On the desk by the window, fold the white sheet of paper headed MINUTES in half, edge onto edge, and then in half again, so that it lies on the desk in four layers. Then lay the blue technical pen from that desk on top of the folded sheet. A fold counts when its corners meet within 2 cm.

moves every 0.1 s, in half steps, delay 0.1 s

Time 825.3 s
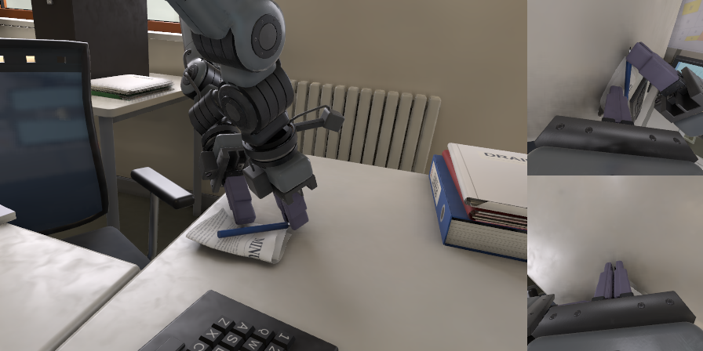C521 R517572382534589530551510414007e450461324 L497573381532554422521416450000e458488492

L501486507500502500500
L500486509500504500500
L500486509500504500500
L501490512500506500500
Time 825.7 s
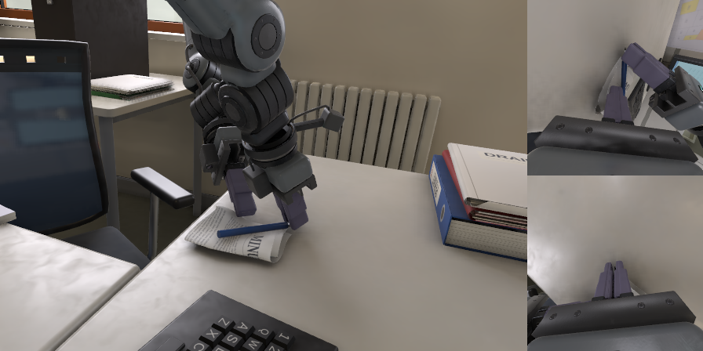C521 R517572382534589530551510414007e450461324 L497570382531554422520416450000e459486494

L500490513498506499500
L500492513498506499500
L499494515499506502500
L499496515499506502500
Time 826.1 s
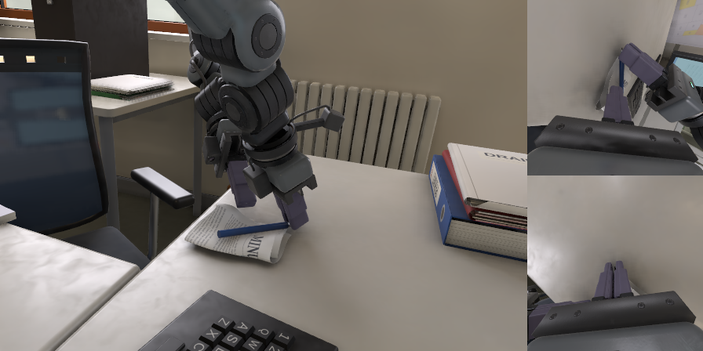C521 R517572382534589530551510414007e450461324 L497568385528554420518416449000e459484498

L501498514498506499500
L501498514498506499500
L500498516498504499500
L500498516498504499500
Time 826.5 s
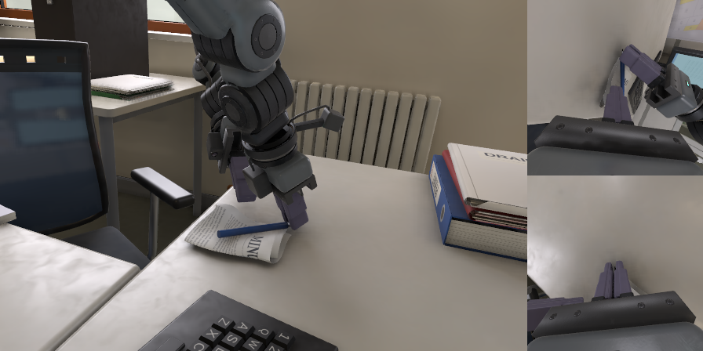C521 R517572382534589530551510414007e450461324 L497567388524553419516415449000e460482500

L499498515498504499500
L501498514498504499500
L501500512
L501500507500502500500
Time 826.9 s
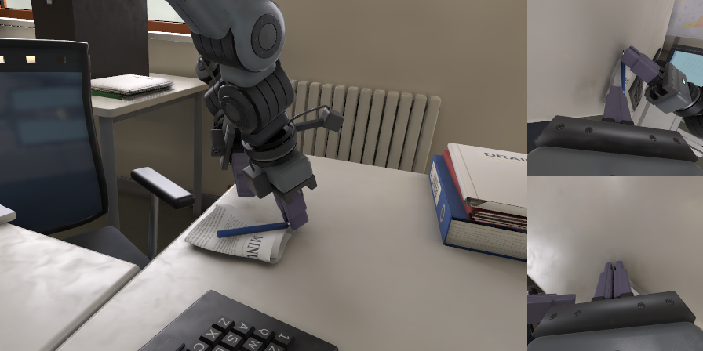C521 R517572382534589530551510414007e450461324 L497566392522552417513414450000e459481503

L500500504
hold
hold
hold
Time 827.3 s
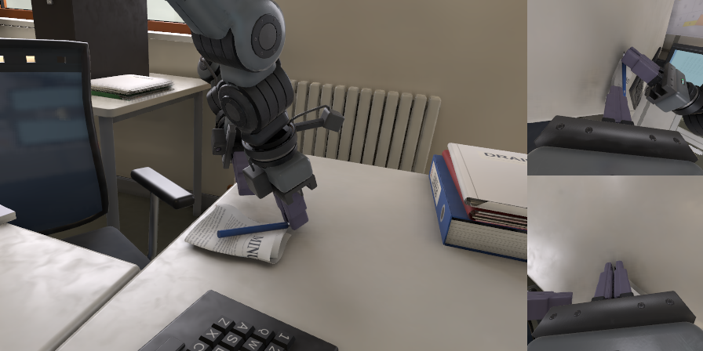C521 R517572382534589530551510414007e450461324 L498566393521552417513414450000e459480503

hold
R500500500499500502500
hold
R502500501499498502500
R502500501499498502500
R502500501499498502509
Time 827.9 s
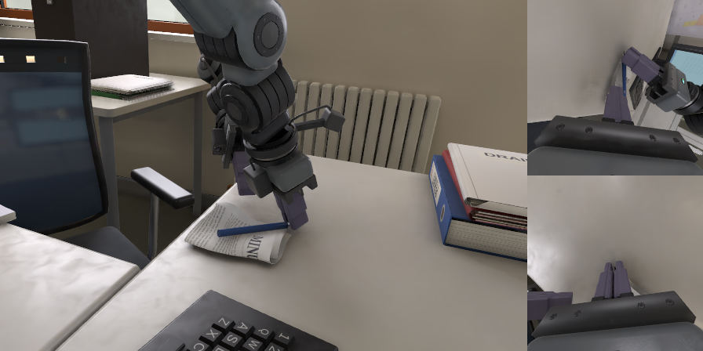C521 R517572382532590530551510415007e450461324 L498566393521552417513414450000e459480503

hold
hold
hold
hold
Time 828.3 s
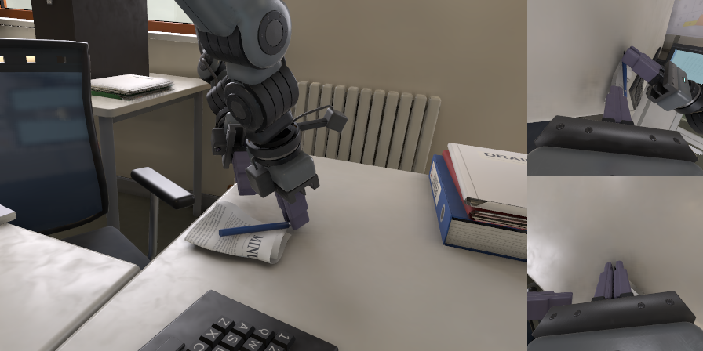C521 R517572382531590530552510415011e451461325 L498566393521552417513414450000e459480503

hold
hold
hold
hold
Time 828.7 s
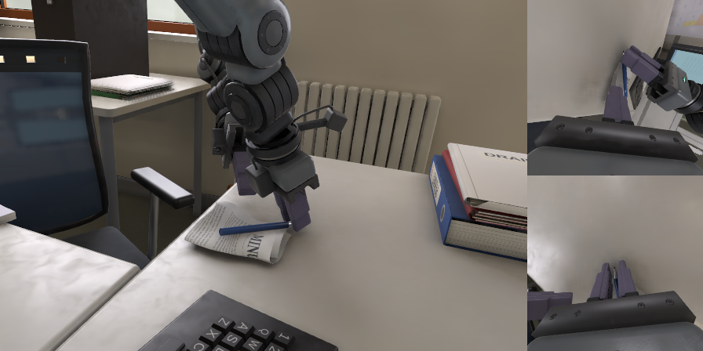C521 R517572382531590530552510415016e451461325 L498566393521552417513414450000e459480503

R500498500
R500494500500502500503
R502488501
R502486501499502502509
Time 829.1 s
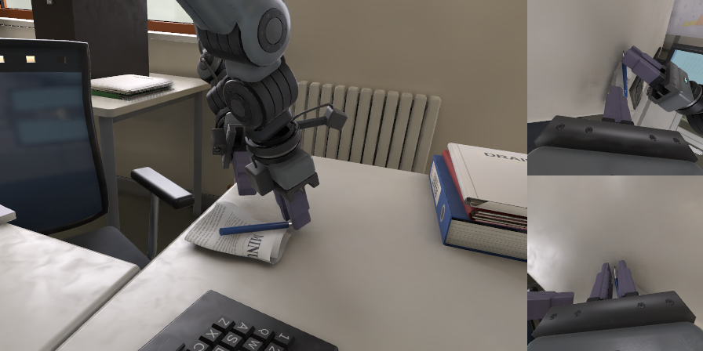C521 R517571383532590530551510415016e451460325 L498566393521552417513414450000e459480503

R502488501498502504500
R501490503496500507511
R501490503496500512500
R502492505498502512511 L500500500
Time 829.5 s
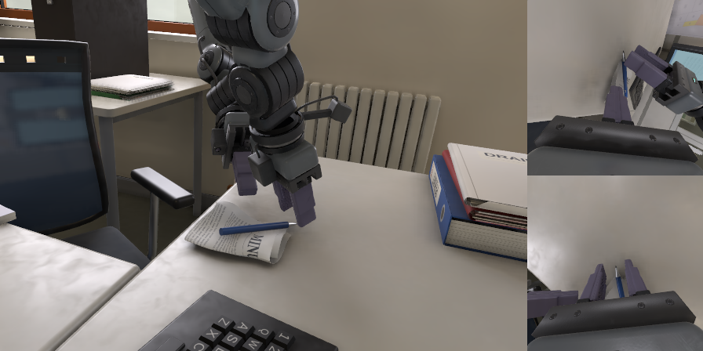C521 R517569383528592528550511414036e452458326 L498566393521552417513414450000e459480503

R503494504496502512500
R500496504497500510510
R501496503498500508500
R499498502498500508505
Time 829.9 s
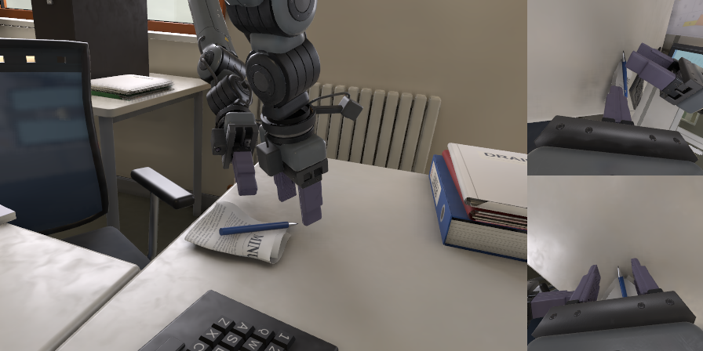C521 R517568384521594526548513413057e454457331 L498566393521552417513414450000e459480503

R500498500497500505500
R499500502497500505500
hold
hold
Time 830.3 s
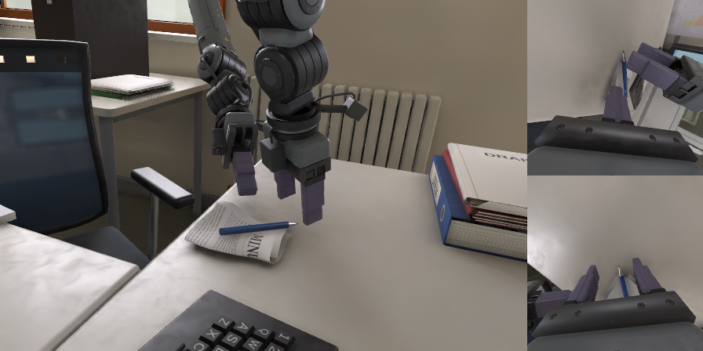C521 R518567384517596524548514413062e454457334 L498566393521552417513414450000e459480503

hold
R500492500500500500506
R500484500498500499514
R499478497498498499500
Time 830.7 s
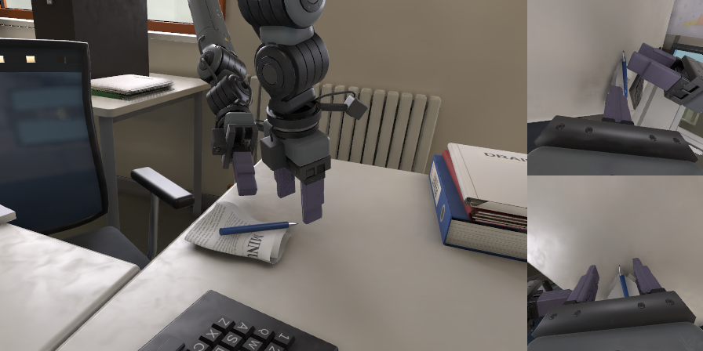C521 R517566384516596524548513413062e455456334 L498566393521552417513414450000e459480503

R495476493498496499518
R491474486496494500500
R487474482494492499505
R483478477494492499500
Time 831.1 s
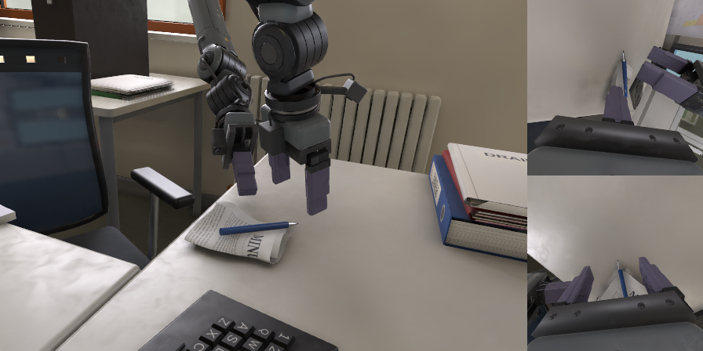C521 R516561382516596522551511414087e455452331 L498566393521552417513414450000e459480503

R482482474494490499500
R481486472494488499500
R481488472494490499500
R479492471494490499500
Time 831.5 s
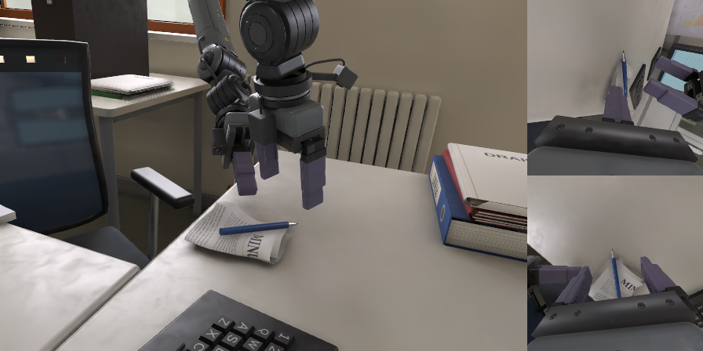C521 R512557376516597518557506418087e454447324 L498566393521552417513414450000e459480503

R479492471495490497500
R480494473496490498500e493480476
R482496474496490498500
R486498479496492498500
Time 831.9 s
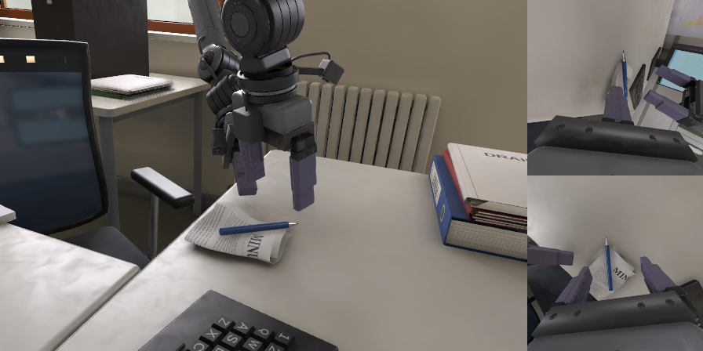C521 R508555370516597516564502423087e453443318 L498566393521552417513414450000e459480503

R490500485496494498500
R495500493
hold
hold
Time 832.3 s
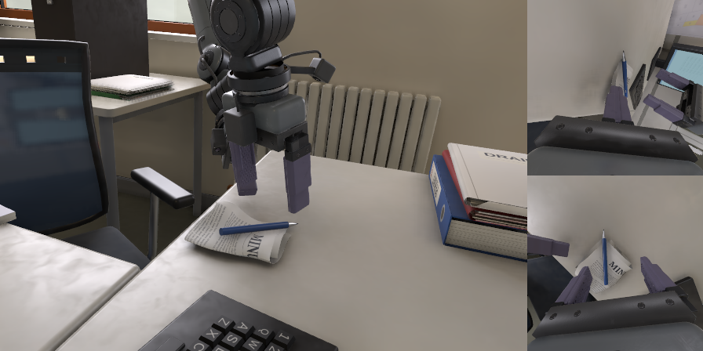C521 R506555367517597515566500425087e452441316 L498566393521552417513414450000e459480503

R503500506502502501497 L503500499500502500500
R507500513504502502500 L505500496500504500510
R511502517506504501500 L507500495500506500507
R515504522509506500500 L510500494500508500509
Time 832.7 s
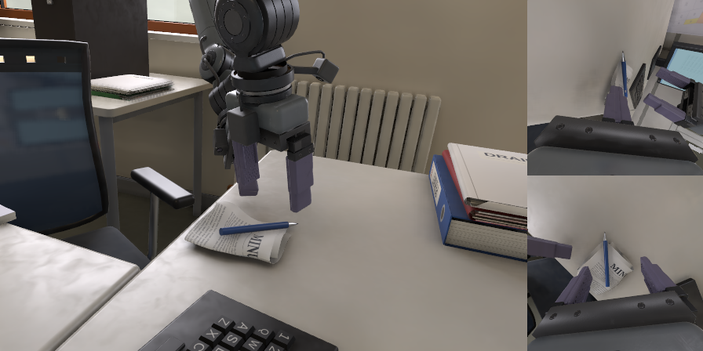C521 R507555369517597516565501424087e452441317 L498566392520552417512414450000e460480503

R516508525509506500496 L508500493500510500500
R516510525509506500500 L511500492500510500506
R515510522512508499496 L511500492500510500500
R514512521512508499500 L507500490500510500503
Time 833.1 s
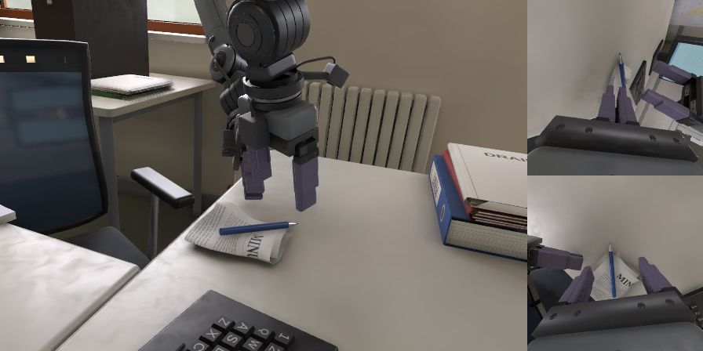C521 R510557374517596522562507422076e453445319 L501566391513551415508414449009e462479499

R515512519510506499496 L507502490500510500500
R515514519512506499500 L507500490500510500500
R514516517512506499496 L507502490500508500500
R512518516512506499500 L507504490500508500503
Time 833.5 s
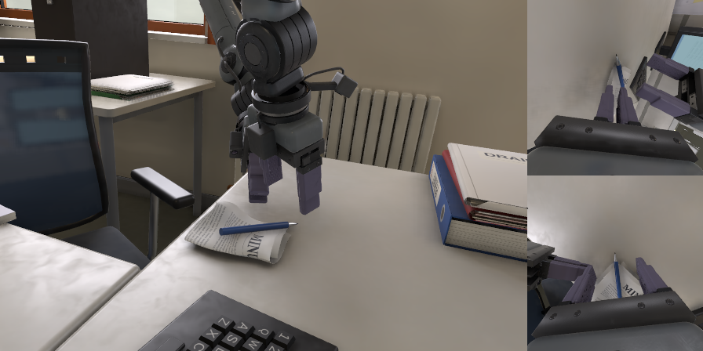C521 R514560378519594530557514419068e452449321 L502567389507551414504414449012e464479495

R513522514513506500496 L506504489500510500500
R512526511514508499500 L505504491500510500500
R510526510513506498496 L504504488500510500500
R507528508508504498500 L504504488500508500500
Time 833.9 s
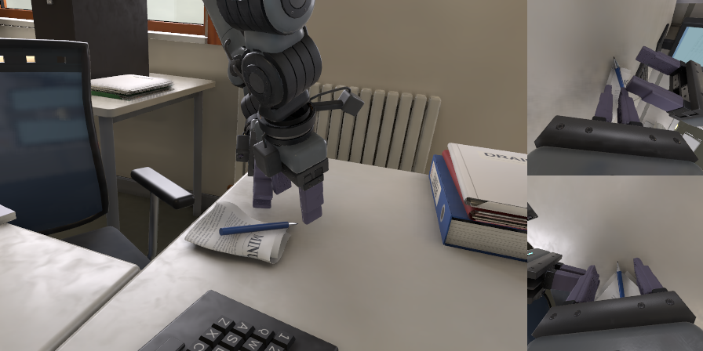C521 R516565381521590538553522418060e451456322 L503568386501551414501414449015e466479490

R505528507506502497496 L504504488500508500500
R503524504504502497500 L503506490500508500500
R500522500501502498496 L500504491500506500500
R500516500 L500502491500504500500
